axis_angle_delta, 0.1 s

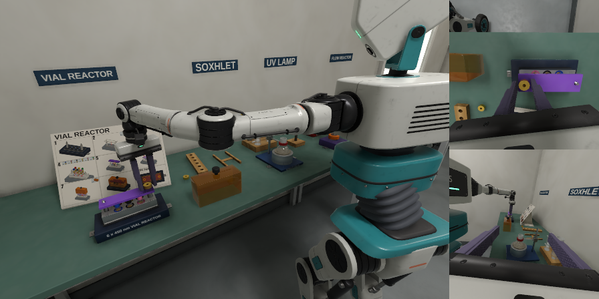R 449 -102 1085, -8 99 -7, 100 8 3, 128. L 203 773 941, 0 0 -100, -45 89 0, 35. Base. Camera -448 614 1331, 90 -17 -41, -20 -98 -5

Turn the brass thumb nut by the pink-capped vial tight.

left position: 0.0 0.0 0.0; rotation: -0.01 -0.01 1.00 3.5; gripper: 2.7
